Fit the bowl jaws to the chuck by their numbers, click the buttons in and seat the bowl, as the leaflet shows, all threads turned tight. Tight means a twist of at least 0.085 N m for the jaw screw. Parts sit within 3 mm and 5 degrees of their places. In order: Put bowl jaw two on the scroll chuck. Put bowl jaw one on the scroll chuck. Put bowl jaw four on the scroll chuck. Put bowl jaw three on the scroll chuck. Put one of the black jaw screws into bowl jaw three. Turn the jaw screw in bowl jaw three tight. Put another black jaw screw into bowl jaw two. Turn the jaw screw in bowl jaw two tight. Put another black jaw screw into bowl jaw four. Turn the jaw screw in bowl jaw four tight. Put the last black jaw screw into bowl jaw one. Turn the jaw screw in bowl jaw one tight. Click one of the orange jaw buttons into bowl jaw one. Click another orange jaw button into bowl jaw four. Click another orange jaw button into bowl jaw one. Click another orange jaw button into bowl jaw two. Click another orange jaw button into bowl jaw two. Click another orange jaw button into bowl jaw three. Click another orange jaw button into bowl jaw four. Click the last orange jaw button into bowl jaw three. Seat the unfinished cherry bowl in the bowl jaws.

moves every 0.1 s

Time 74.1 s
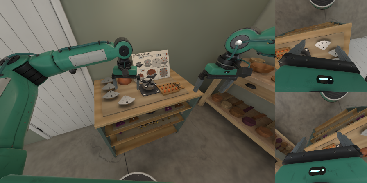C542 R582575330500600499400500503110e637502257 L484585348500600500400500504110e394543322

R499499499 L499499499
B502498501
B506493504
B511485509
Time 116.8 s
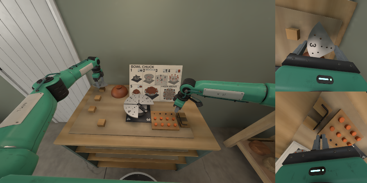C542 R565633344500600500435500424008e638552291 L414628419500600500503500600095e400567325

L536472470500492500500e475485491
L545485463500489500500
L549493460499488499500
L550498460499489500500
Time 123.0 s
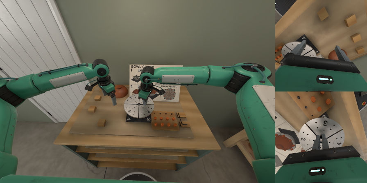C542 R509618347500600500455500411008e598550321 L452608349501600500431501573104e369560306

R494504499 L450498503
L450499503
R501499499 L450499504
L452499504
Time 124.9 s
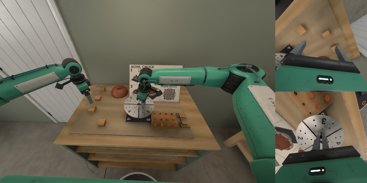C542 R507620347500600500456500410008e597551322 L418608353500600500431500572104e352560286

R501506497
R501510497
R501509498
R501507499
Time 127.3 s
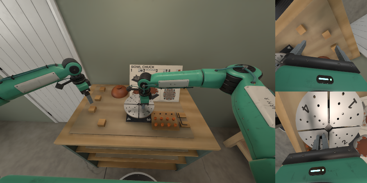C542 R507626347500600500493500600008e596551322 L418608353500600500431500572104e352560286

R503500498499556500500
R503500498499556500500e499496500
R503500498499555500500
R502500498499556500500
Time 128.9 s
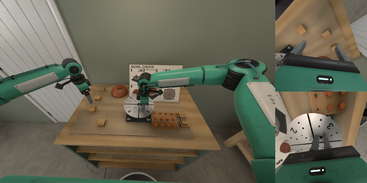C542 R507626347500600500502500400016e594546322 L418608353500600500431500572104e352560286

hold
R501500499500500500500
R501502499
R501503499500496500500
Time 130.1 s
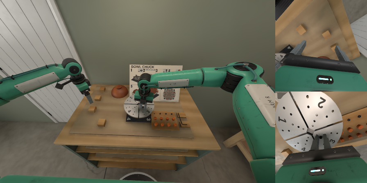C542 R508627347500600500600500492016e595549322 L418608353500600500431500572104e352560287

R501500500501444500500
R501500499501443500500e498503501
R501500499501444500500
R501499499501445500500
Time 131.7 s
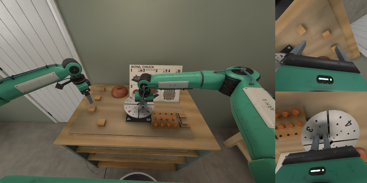C542 R508627347500600500401500488016e596554322 L418608353500600500431500572104e352560287

R501499500500444500500
R501500499500444499500e497500501
R501500498501444500500
R500499499501447500500
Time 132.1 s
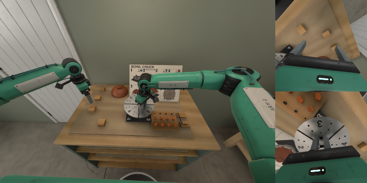C542 R508627347500600500442500419016e596554322 L418608353500600500431500572104e352560287

R501500500500467500500
R501500499500488500500
hold
hold
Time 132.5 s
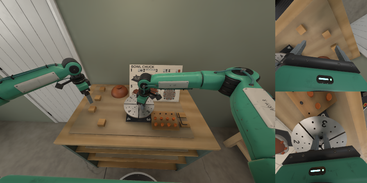C542 R508627347500600500459500409016e596554322 L418608353500600500431500572104e352560286

R501499499500500500484
hold
hold
hold
R501499499500504500500
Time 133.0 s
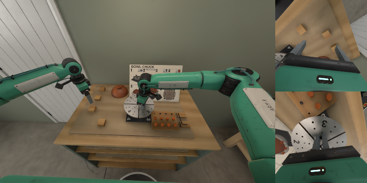C542 R508627347500600500459500409009e596554322 L418608353500600500431500572104e352560286

R501499499500523500500
R501499499500544500500e497499501
R501499499500554500500
R501499499500555501500
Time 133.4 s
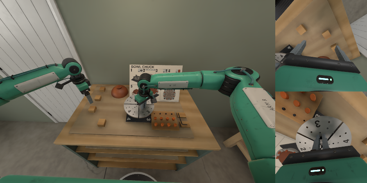C542 R508627347501600500418500443008e596554322 L418608353500600500431500572104e352560286

R501499499500556501500e500499500
R501499499500556501500
R501499499500556501500
R502499499500556501500e499497500
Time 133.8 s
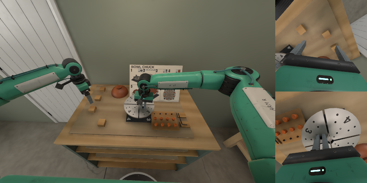C542 R507627347501600500402501522008e596554322 L418608353500600500431500572104e352560286

R502499499500557501500
R502499499500557501500
R502499499500556501500
R502499499500556501500
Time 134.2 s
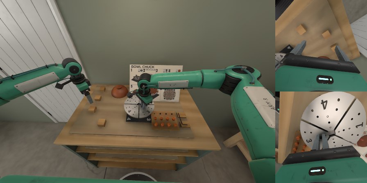C542 R507627347500600500451500587008e596552322 L418608353500600500431500572104e352560286

R502499499499556500500e499496500
R502499499499556500500
R502499498500557500500
R502499498500555500500
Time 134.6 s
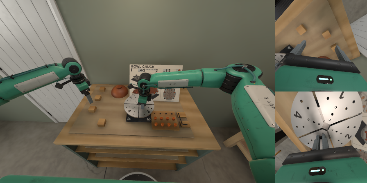C542 R507627347500600500532500595008e595551322 L418608353500600500431500572104e352560286

R502499498500556500500
R502499498500556500500e500497500
R502499498499556501500
R502499498499557501500
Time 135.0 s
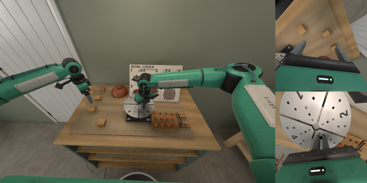C542 R507627347500600500592500540008e595550322 L418608353500600500431500572104e352560286

R502499498499556500500e499496500
R502499498500556500500
R501499498500557500500
R501499498499556501500
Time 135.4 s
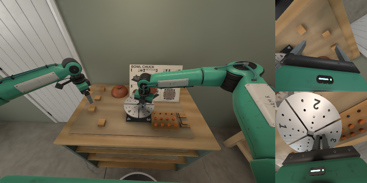C542 R508627347500600500595500468008e594548322 L418608353500600500431500572104e352560286

R501499498500556501500
R501499498500556501500e498495500
R501499498500555501500
R501499498500552501510
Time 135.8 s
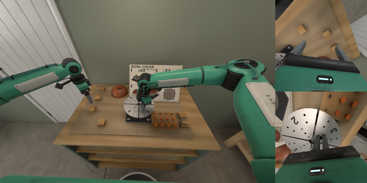C542 R508627347500600500540500408008e594546322 L418608353500600500431500572104e352560286

R501499498500534501508
hold
hold
R500500499500496500500
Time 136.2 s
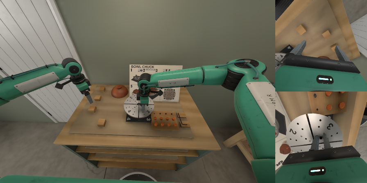C542 R508627347500600500501500400016e594546322 L418608353500600500431500572104e352560286

R500500499500477500500
R501499499500456500500
R502499499500446500500
R501500499501444500500e499504501
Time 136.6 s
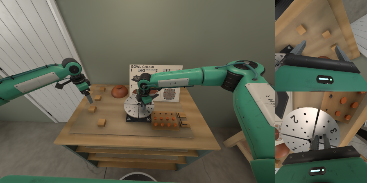C542 R508627347500600499553500415016e595548322 L418608353500600500431500572104e352560286

R501499499501444500500
R501499499501444500500
R501500500501444500500
R501500499501444500500
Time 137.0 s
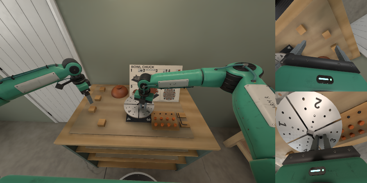C542 R507627347500600500598500482016e595550322 L418608353500600500431500572104e352560286

R502500499501444500500e500501500
R502499499501444500500
R501499500501444500500
R500500499500444500500
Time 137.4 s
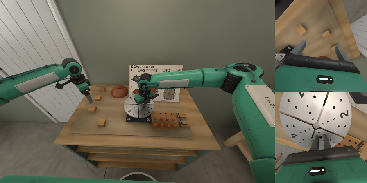C542 R508627347500600500579500561016e595550322 L418608353500600500431500572104e352560286

R501499499501444500500
R501499499501444500500
R501500499501444500500e497501501
R501500499501444499500
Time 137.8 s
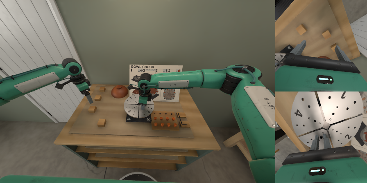C542 R507627347500600500509500600016e595551322 L418608353500600500431500572104e352560286

R501499499501443499500
R501499499500443500500
R502500500500444500500
R501500499500444500500
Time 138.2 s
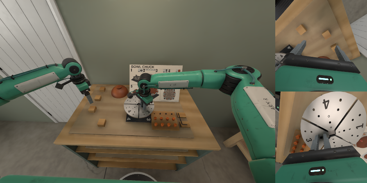C542 R508627347500600500432500573016e596553322 L418608353500600500431500572104e352560286

R501500499501444500500
R501499499501444500500e500499500
R501500500500443500500
R501500500500444500500
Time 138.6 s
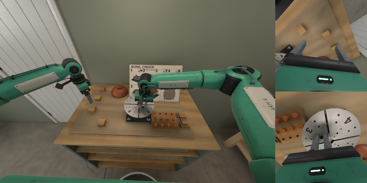C542 R508627347500600500400500498016e596553322 L418608353500600500431500572104e352560287

R501499499501444500500
R501500499501444500500
R500500498501444500500
R500500499501448500500e497500501
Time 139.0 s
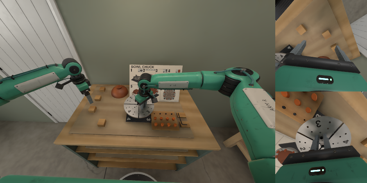C542 R507627347500600500434500425016e596555322 L418608353500600500431500572104e352560287

R501500499501467500500
R501500499500488500500
hold
hold
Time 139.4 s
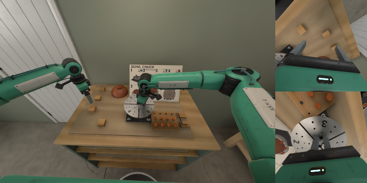C542 R508627347500600500460500409016e596554322 L418608353500600500431500572104e352560286

R501499499500501500484
hold
hold
hold
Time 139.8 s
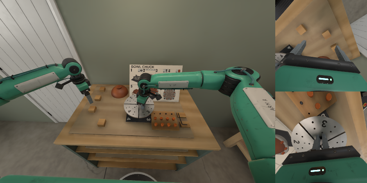C542 R508627347500600500459500409008e596554322 L418608353500600500431500572104e352560286

R501499499500504500500
R501499499500523500500
R501499499500544500500
R501499499500553500500
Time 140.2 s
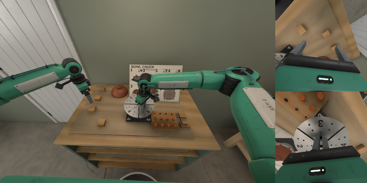C542 R508627347500600500431500428008e596554322 L418608353500600500431500572104e352560286

R501499499500555500500
R501499499500556501500e500499500
R501499499500556501500
R502499499500556501500
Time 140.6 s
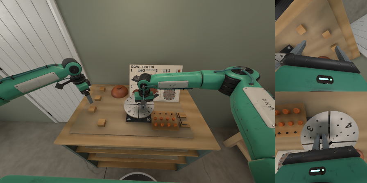C542 R507627347501600500400501502008e596554322 L418608353500600500431500572104e352560286

R502499499500556501500e499497500
R502499499500557501500
R502499499500556501500
R502499499500557501500
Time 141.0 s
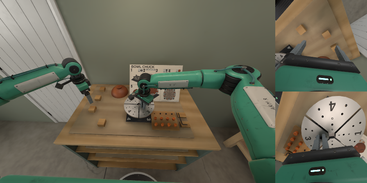C542 R507627347500600500434500575008e596552322 L418608353500600500431500572104e352560286

R502499499500557501500
R502499499500557501500e499496500
R502499499500556501500
R502499498500556500500
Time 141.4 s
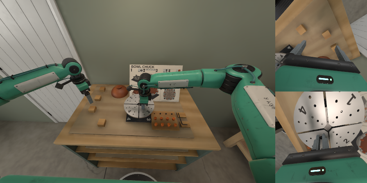C542 R507627347500600500512500599008e595551322 L418608353500600500431500572104e352560286

R503499498500556500500
R502499498499557500500
R502499498499557500500e499496500
R502499498500556500500
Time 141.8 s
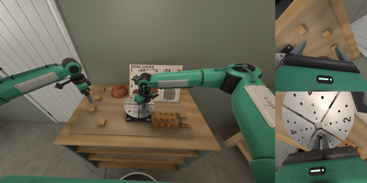C542 R507627347500600500582500557008e595550322 L418608353500600500431500572104e352560286

R502499498500556500500
R502499497499556501500
R502499497499557501500
R501499497499556501500e499496500
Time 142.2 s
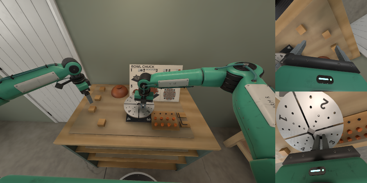C542 R508627347500600500597500477008e595549322 L418608353500600500431500572104e352560286

R501499497500556501500
R501499497500555500500
R501499498499556501500
R501499498499557501500
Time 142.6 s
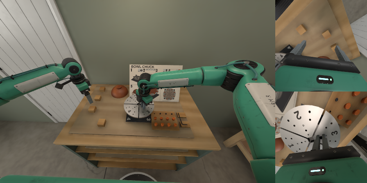C542 R508627347500600500549500413008e594547322 L418608353500600500431500572104e352560286

R501499498500552501510
R501499498500533500507e499496500
R501499498500513500500
R500500499
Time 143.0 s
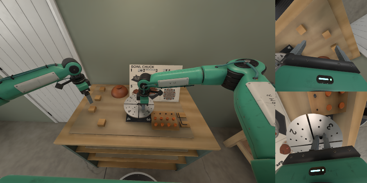C542 R508627347500600500501500400015e594546322 L418608353500600500431500572104e352560286

R500500499500496500500
R501499499500476500500
R501499499500455500500
R501499499500446500500
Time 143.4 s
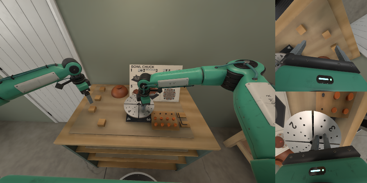C542 R508627347500600500534500406015e594547322 L418608353500600500431500572104e352560286

R501500499501444500500
R501499499501444500500e501502500
R501499499501445500500
R501500500501444500500
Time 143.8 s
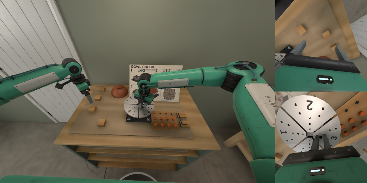C542 R507627347500600500592500461015e595549322 L418608353500600500431500572104e352560286

R501500499500444500500
R502499499500443500500
R501500499501444500500e501502500
R501499499501444500500
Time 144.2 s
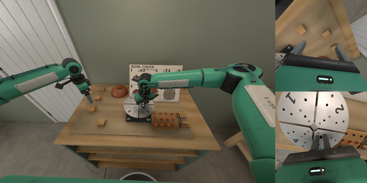C542 R508627347500600500590500543015e595550322 L418608353500600500431500572104e352560286

R501499500501444500500
R501500500500445500500
R501499499500444500500
R501499499501443500500e498503501
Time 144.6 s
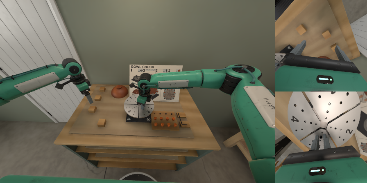C542 R508627347500600500529500596015e595552322 L418608353500600500431500572104e352560286

R501500499501444500500
R501500498501444500500
R501500498500444500500
R501499499500444500500e500501500
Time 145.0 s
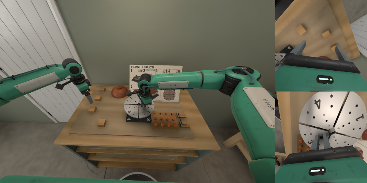C542 R508628347500600500449500586015e596554322 L418609353500600500431500572104e352560286

R501499500501444500500
R501500500501444500500
R501499499501443500500
R501499499501443499500
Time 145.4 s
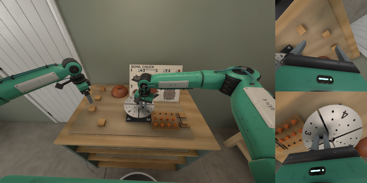C542 R508627347500600500402500520015e596554322 L418608353500600500431500572104e352560287

R501500499500444499500e498501501
R501500499500444500500
R501499499500445500500
R501499499501445500500
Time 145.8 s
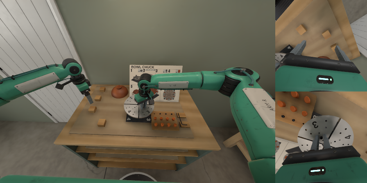C542 R508627347500600500420500440015e596555322 L418608353500600500431500572104e352560287

R501500499501448500500
R501500499500466500500
hold
hold
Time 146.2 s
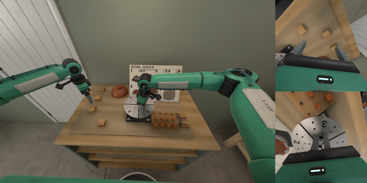C542 R508628347500600499458499409015e596556322 L418608353500600500431500572104e352560286

R500499499501500500500
hold
hold
R501499499500500500484
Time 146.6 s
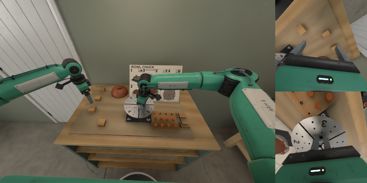C542 R507628347500600500458500409015e596555322 L418608353500600500431500572104e352560286

hold
hold
hold
R501500499500504500500e500499500
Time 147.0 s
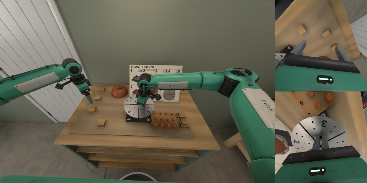C542 R507628347500600500459500409008e596555322 L418608353500600500431500572104e352560286

R501500499500523501500e499496500
R501500499500544501500
R501499499499554500500
R501499499499556500500
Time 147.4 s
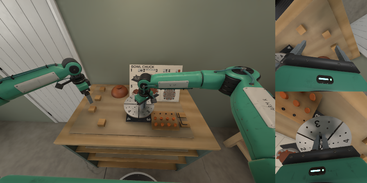C542 R507627347500600500418500443008e596553322 L418608353500600500431500572104e352560287

R501499499500556501500
R501499499500556501500
R502499499500556501500e500499500
R502499499500556501500
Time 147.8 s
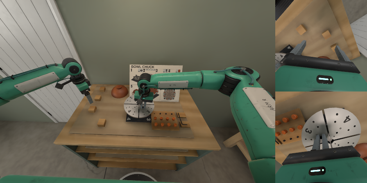C542 R507627347500600500403500523008e596554322 L418608353500600500431500572104e352560286

R502499499500556501500
R502499499500556501500e499498500
R502499499500556500500
R502499499499557501500
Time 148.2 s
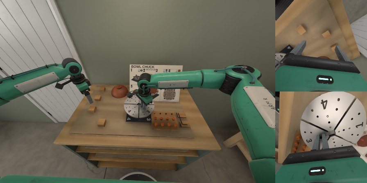C542 R507627347500600500452500588008e595552322 L418608353500600500431500572104e352560286

R502499499499556501500
R502499498500556500500e497497501
R502499498500556500500
R502499498500556500500
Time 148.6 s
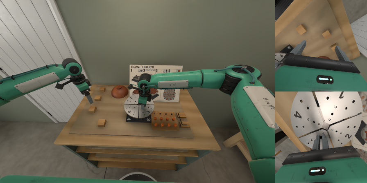C542 R507628347500600500533500594008e595552322 L418608353500600500431500572104e352560286

R502499498500555500500e499497500
R502499498499556500500
R502499498499557500500
R502499498499556501500
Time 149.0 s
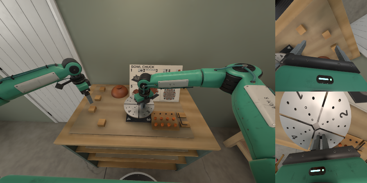C542 R507627347500600500592500540008e595550322 L418608353500600500431500572104e352560286

R502499498500556501500e499497500
R502499498500556500500
R501499498499557500500
R501499498499557501500
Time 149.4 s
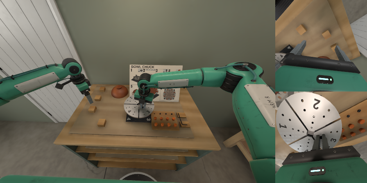C542 R508627347500600500591500458008e595549322 L418608353500600500431500572104e352560286

R501499498500555501500e499497500
R501499498500556500500
R501499498499556501500e498495500
R501499498499552501510
